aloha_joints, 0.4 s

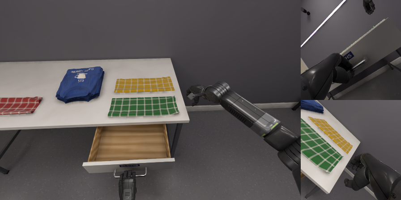R joints 48 43 -51 86 40 -50 28, 603 -258 944, 17 3 -99, 97 17 17, 40, tips 15 20 124, 21 75 125, 4 74 125, -13 75 122, -27 77 110. L joints 7 21 -86 77 -79 -78 123, 304 72 711, 71 0 -71, -71 0 -71, 0, tips 15 -45 122, 20 -55 124, 4 -52 124, -12 -58 120, -27 -61 109. Torso joints 389. Base. Head -3 45. Camera 73 -5 1484, 71 -4 -70, -5 -100 0
[0.120, 0.374, -1.499, 1.337, -1.374, -1.357, 2.147, 0.00, 0.015, -0.045, 0.122, 0.020, -0.055, 0.124, 0.004, -0.052, 0.124, -0.012, -0.058, 0.120, -0.027, -0.061, 0.109, 0.829, 0.757, -0.899, 1.495, 0.698, -0.876, 0.482, 0.42, 0.015, 0.020, 0.124, 0.021, 0.075, 0.125, 0.004, 0.074, 0.125, -0.013, 0.075, 0.122, -0.027, 0.077, 0.110, 0.389, 0.000, 0.000, 0.000, -0.051, 0.780]

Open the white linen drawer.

[0.110, 0.377, -1.501, 1.346, -1.380, -1.367, 2.147, 0.00, 0.018, -0.067, 0.111, 0.020, -0.042, 0.119, 0.005, -0.046, 0.121, -0.012, -0.057, 0.120, -0.026, -0.057, 0.108, 0.829, 0.757, -0.899, 1.496, 0.698, -0.876, 0.483, 0.41, 0.015, 0.020, 0.124, 0.021, 0.074, 0.125, 0.004, 0.074, 0.125, -0.013, 0.075, 0.122, -0.027, 0.077, 0.110, 0.389, 0.000, 0.000, 0.000, -0.051, 0.781]
